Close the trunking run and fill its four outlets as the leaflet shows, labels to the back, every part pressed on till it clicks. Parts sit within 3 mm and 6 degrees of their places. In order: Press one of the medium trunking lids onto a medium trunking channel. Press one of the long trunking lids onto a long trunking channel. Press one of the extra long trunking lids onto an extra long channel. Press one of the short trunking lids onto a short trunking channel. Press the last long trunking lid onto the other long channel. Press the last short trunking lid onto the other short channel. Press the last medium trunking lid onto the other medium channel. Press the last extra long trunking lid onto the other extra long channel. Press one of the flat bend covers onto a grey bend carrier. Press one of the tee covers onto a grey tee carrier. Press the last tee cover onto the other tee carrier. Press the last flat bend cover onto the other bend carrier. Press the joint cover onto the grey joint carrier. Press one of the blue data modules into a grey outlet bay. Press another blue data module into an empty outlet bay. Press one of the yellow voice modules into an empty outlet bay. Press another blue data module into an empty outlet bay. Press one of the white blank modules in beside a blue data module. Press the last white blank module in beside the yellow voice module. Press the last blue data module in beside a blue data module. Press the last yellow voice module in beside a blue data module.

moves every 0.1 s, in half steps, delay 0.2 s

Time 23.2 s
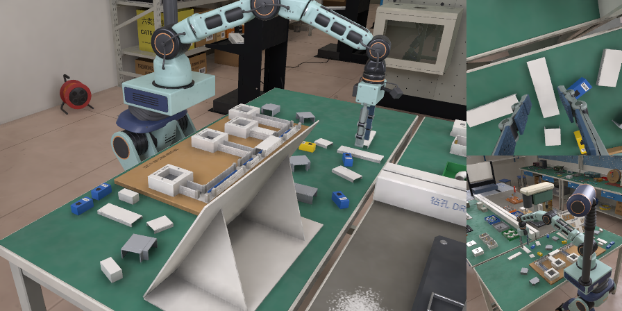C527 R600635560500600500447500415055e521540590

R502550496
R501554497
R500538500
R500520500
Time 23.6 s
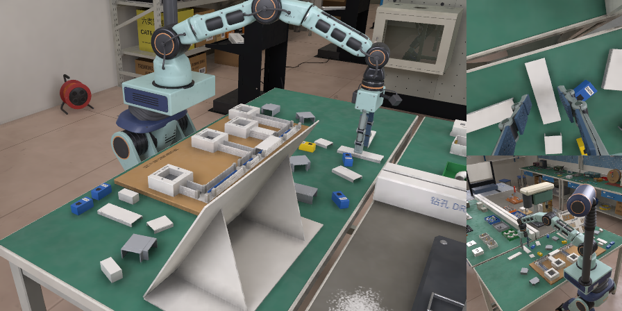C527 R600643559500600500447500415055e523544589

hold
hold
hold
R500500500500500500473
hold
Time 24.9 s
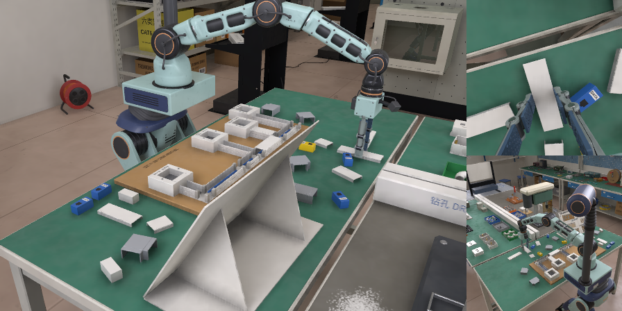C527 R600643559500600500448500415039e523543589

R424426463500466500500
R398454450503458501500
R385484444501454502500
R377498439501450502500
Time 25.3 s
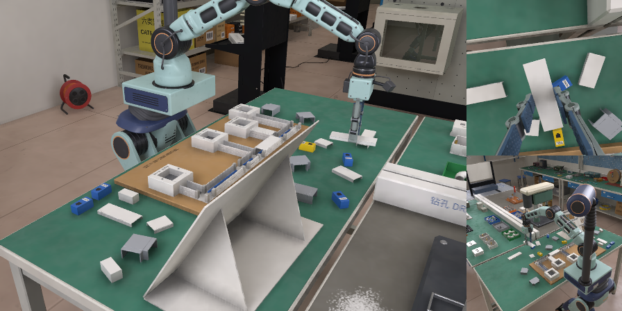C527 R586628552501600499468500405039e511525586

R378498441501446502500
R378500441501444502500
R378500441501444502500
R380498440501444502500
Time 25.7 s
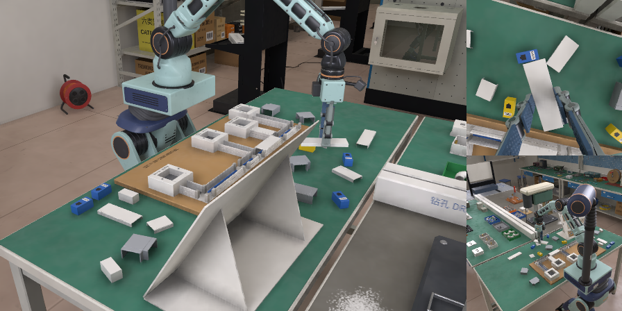C527 R559628539501600500507500400039e494512578

R379500438501442502500
R377500439501442502500
R377500439498444501500
R381500441500448500500
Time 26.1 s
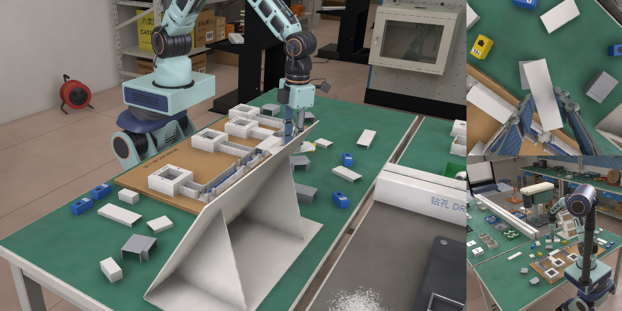C527 R532628526501600500548500412039e478506572

R383500440500452500500
R378500441501456502500
R386502446501462502500
R411510457498472501500
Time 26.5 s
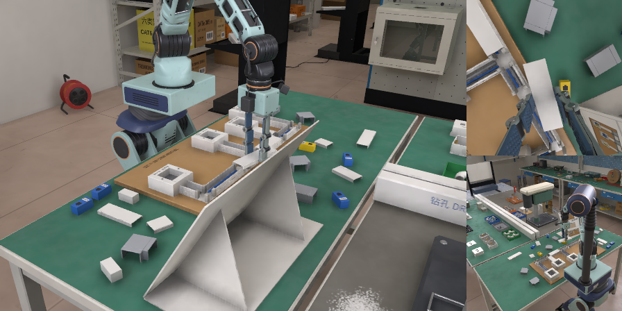C527 R506628513501600500576500436039e462504567

R441518469498482501500
R469514483
hold
hold
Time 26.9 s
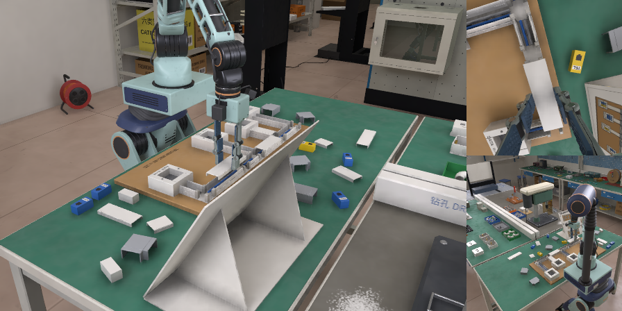C527 R492631506501600500585500448039e455505563

hold
R500506500
R498514501
R499522503
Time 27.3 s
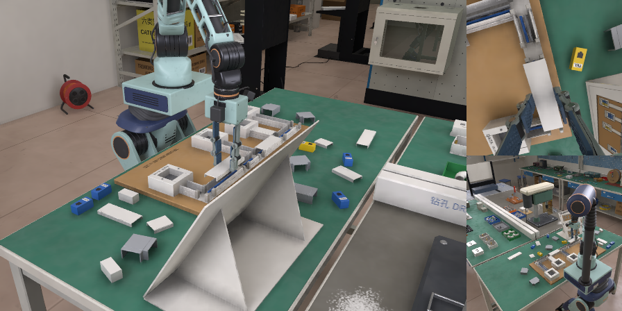C527 R492631506500600500585500447039e456505563

R500526500
R500528500
R500528500
R500528500
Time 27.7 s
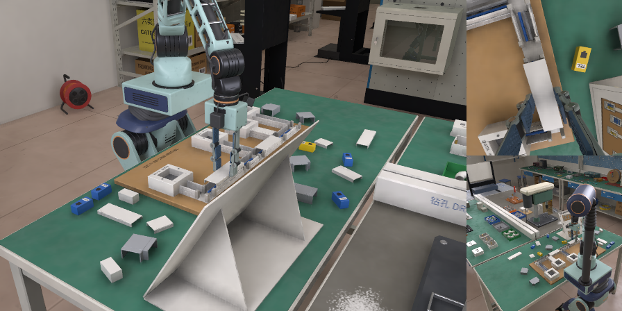C527 R491637506500600500585500447039e456507560

R500528500
R500528500
hold
R502512499
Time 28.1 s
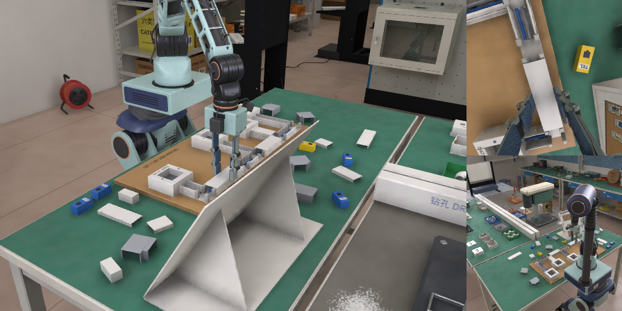C527 R491639506500600499585499447039e457508559

R502498499
R500494500
hold
hold
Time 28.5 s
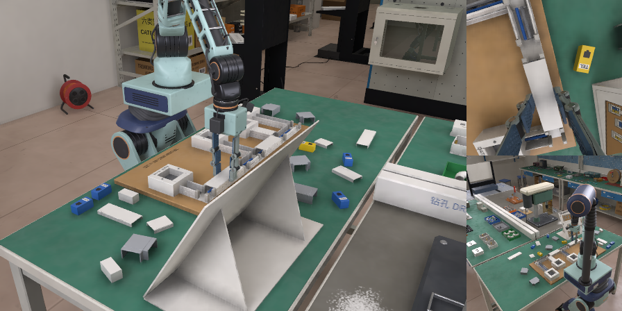C527 R491639506500600499585499447039e457508560

R502494499500498500516
hold
hold
R498500501503500501500
hold
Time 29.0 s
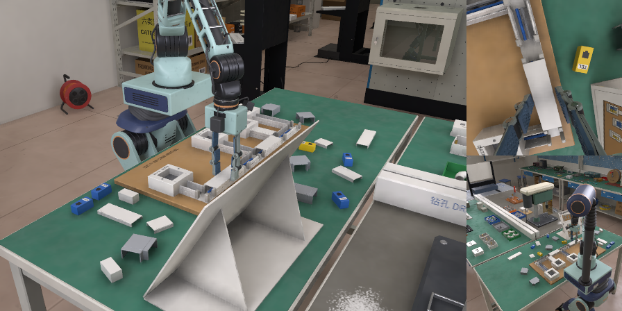C527 R492638506500600499585499448055e457507560

hold
R496486498500502500500
R490462487500504500500
R472452463500512500500
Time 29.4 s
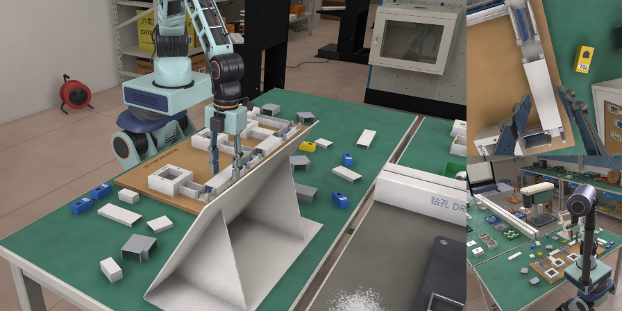C527 R491637505500600500585500447055e456507560

R446466434500526500500
R429486412500536500500
R422496404502540499500
R421500402500536500500
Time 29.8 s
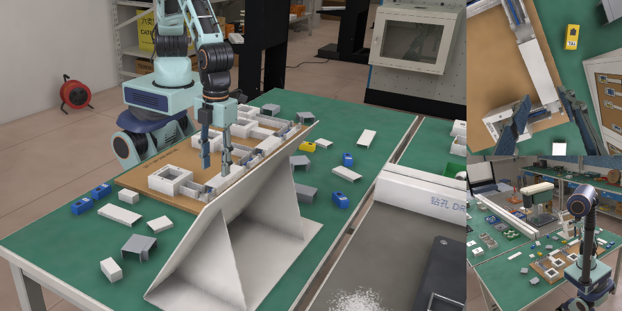C527 R481629493500600500575500434055e452508558

R421502402500526500500
R425504405498512501500
R423508406498504501500
R435518422
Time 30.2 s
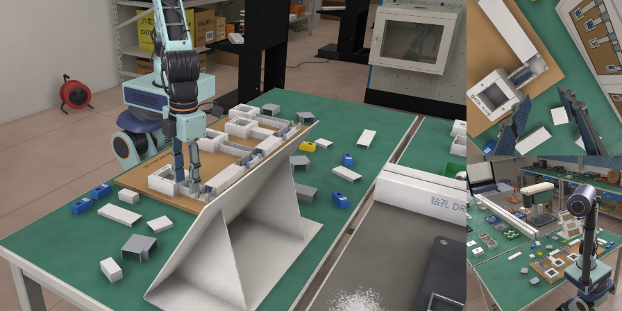C527 R464629472500600501561500420055e446519547

R460536449
R482534473
R495518491
hold
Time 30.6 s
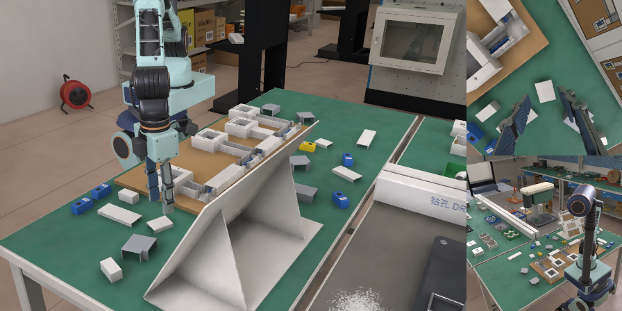C527 R454635460500600501560501420055e442531539

hold
hold
R499526498500502500500
R499548498
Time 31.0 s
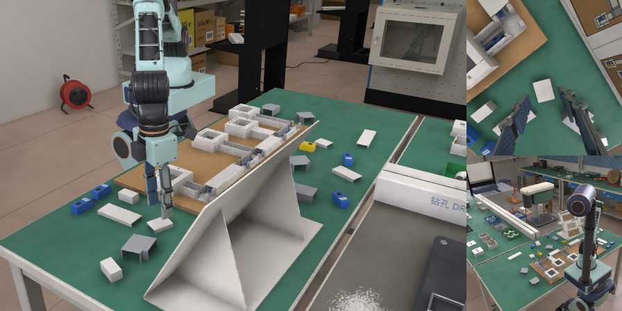C527 R454636459500600500560500420055e443531539

R499552498
R500536500
R500518500
hold
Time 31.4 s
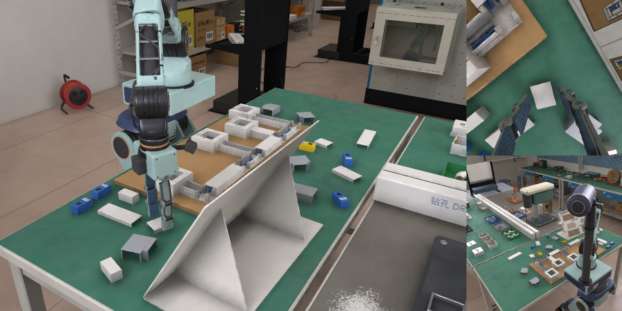C527 R454645459500600500560500420055e443536537

R500500500
hold
R500500500500500500473
hold
hold
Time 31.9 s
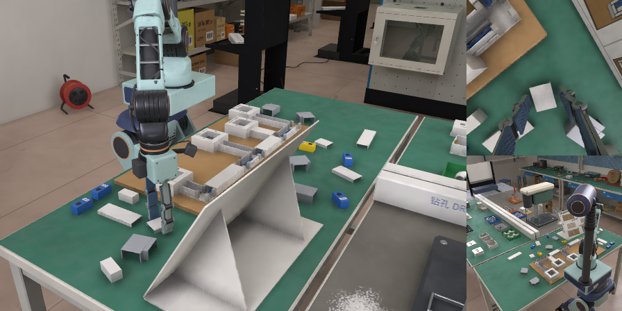C527 R454646459500600500560500420054e443536537

hold
hold
hold
R501496502
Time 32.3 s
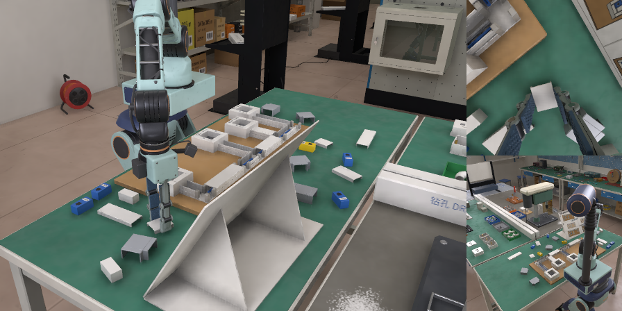C527 R454646459500600500560500420039e443536537

R501472502500506500500
R503444505500514500500
R510426522500536500500
R518430540500558500500
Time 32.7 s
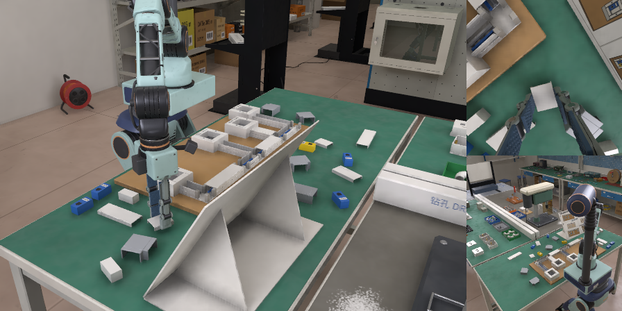C527 R454640460500600500555500417039e443532539

R526450554500568500500
R531472563503572501500
R533490566503570501500
R533498569503570501500
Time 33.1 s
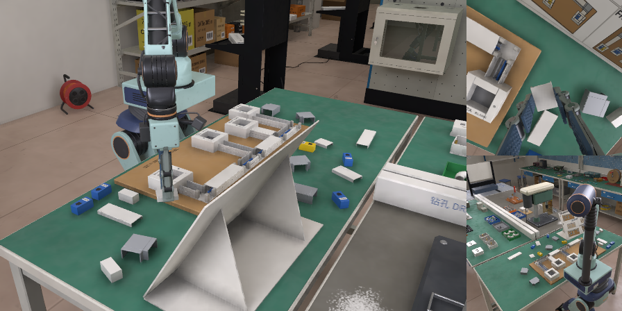C527 R459629471500600499511499401039e448518548

R534500575502570499500
R537502576502566499500
R531510563501550502500
R522518543501530502500
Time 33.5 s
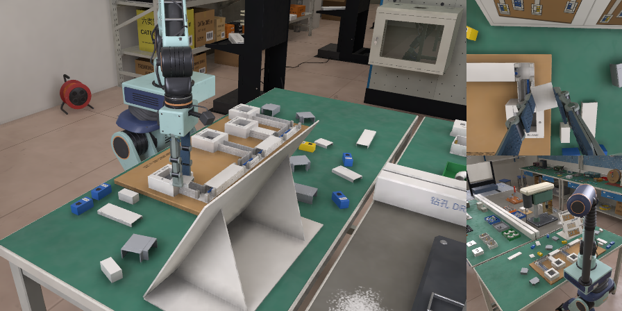C527 R467629486501600499460499408039e455509558

R511514524502514499500
hold
hold
hold
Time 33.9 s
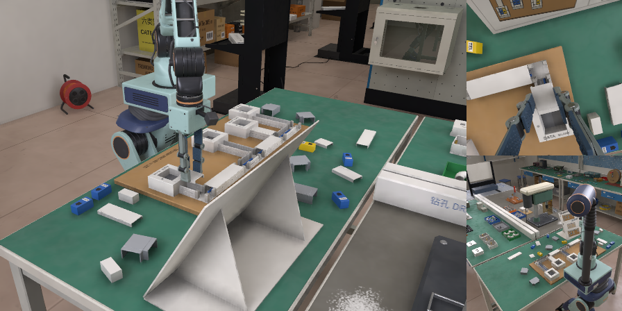C527 R470631492500600499447500415039e458507561

R501504497
R500510496499500498500
R499518498498500497500
R498526501
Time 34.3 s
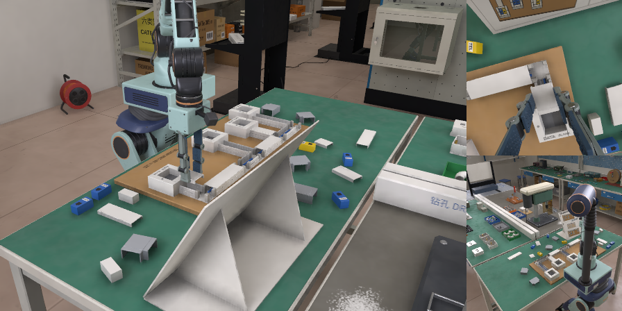C527 R470632492501600500447500415039e458508560

R498528501
R498528501
R498530501
R500532500
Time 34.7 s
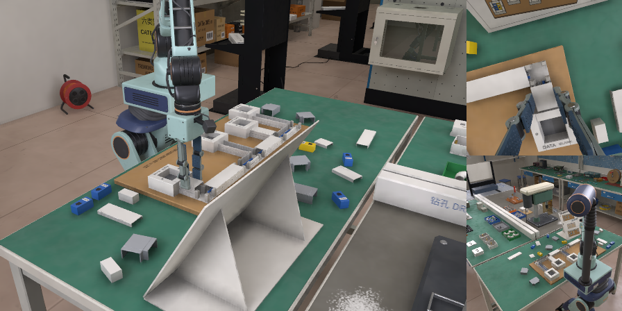C527 R469638492502600499447500415039e457510558

R500528500
R500524500
R500510500
R500496500
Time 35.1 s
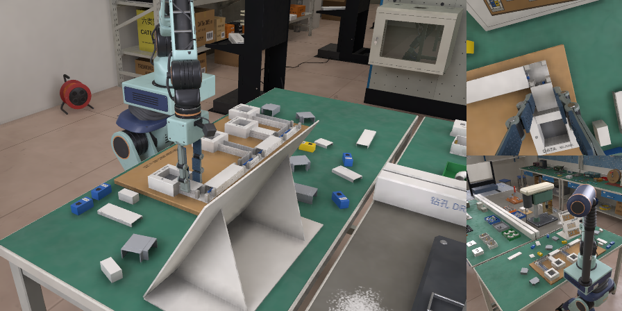C527 R469638492502600499447500415039e458510557

R500494500
R500492500
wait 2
R500492500500500500516
hold
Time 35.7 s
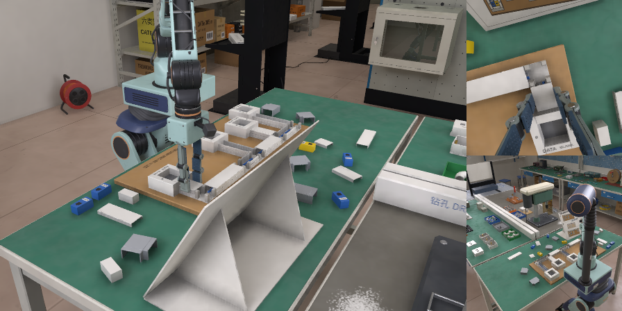C527 R469638492502600499447500415039e458510558

hold
hold
hold
hold
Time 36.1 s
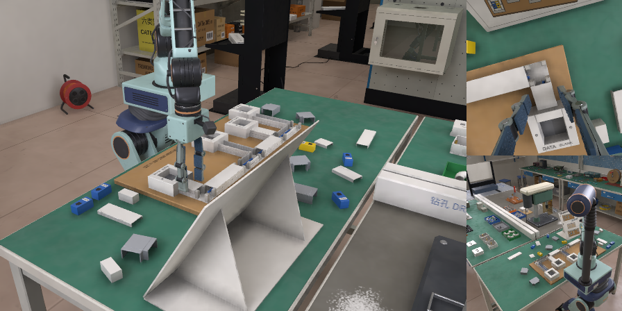C527 R469637492502600499447500415055e457509558

R494488497
R483462491
R457452476500498500500
R421466455
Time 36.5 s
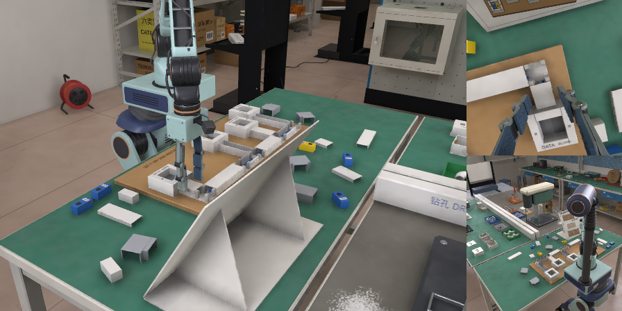C527 R468634491502600499447500415055e456508559

R397486441501498502500
R391498438501496502500
R391502438501496502500
R388508437501496502500
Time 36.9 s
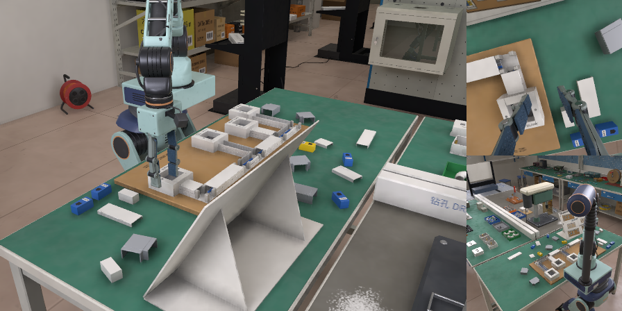C527 R448629480501600500449500414055e448511554

R408520449
R439536466498498501500
R471534482
R492518493
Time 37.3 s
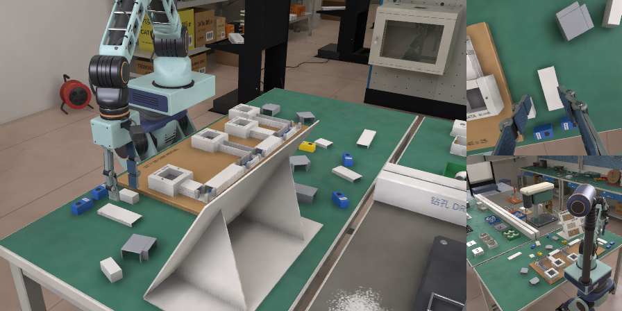C527 R428633469501600501451501413055e438521546

hold
hold
R500500500
R500514500
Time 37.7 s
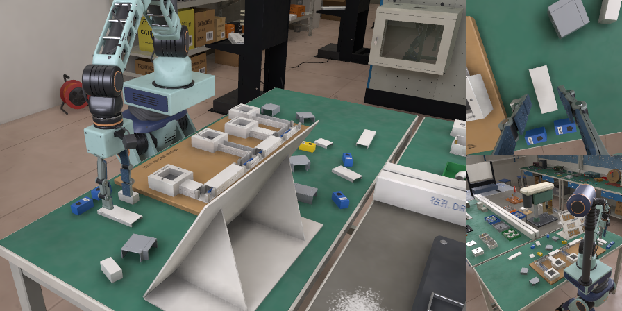C527 R427635468500600500452500412055e438523545

R498538501500502500500
R498552501e506524483
R500546500
R502528499
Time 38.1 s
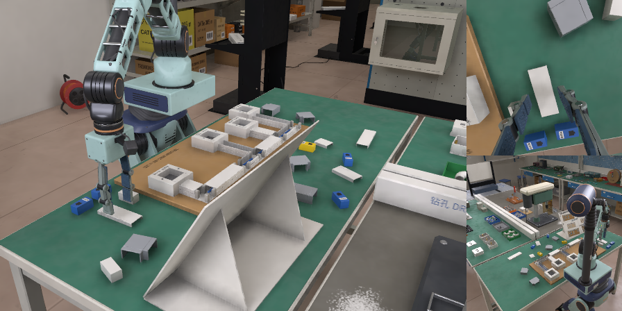C527 R427642468500600500451500413055e438526542

R503512501
hold
R500500500
hold
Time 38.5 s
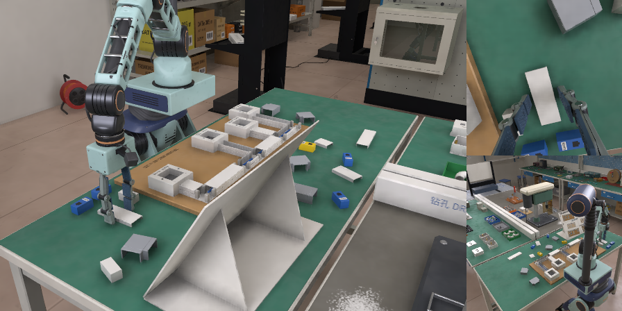C527 R427646469500600500451500413055e439528541

hold
R500500500500500500473
hold
hold
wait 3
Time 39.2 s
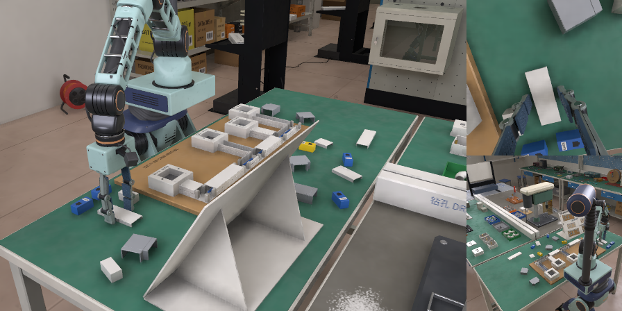C527 R427646468500600500451500413043e438528541

hold
hold
R500494500
R501468502
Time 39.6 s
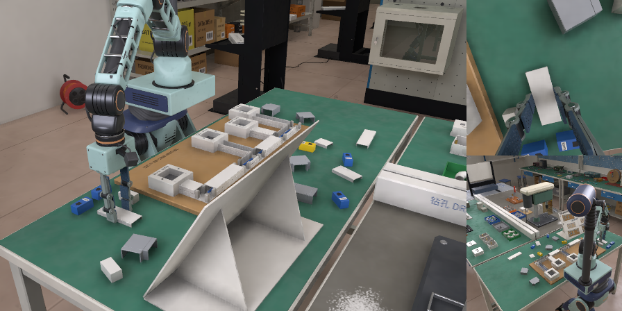C527 R427646468500600500451500413039e438528541

R507438508
R527420531
R548424556
R565452578
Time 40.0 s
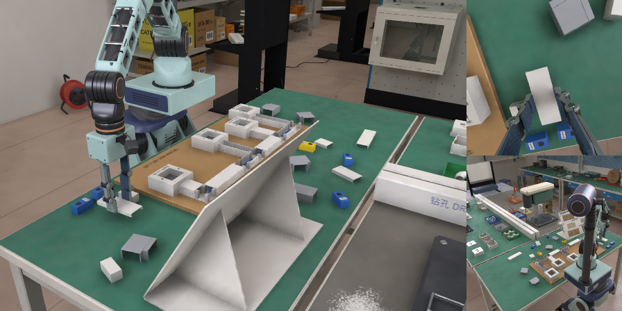C527 R430635471500600499451499413039e440520547

R575480591503502501500
R580496599
R582500598
R582500598
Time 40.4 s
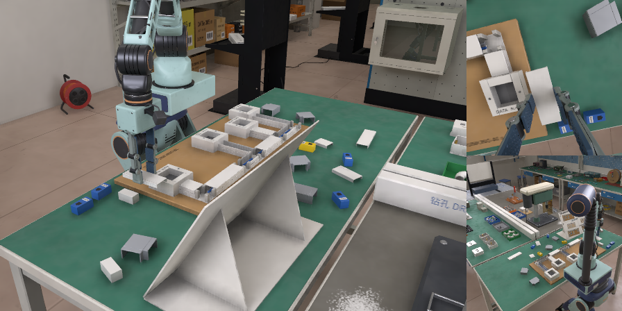C527 R445628490500600499450499413039e448505561

R581500597502502499500
R581500597
R580500595
R580500595
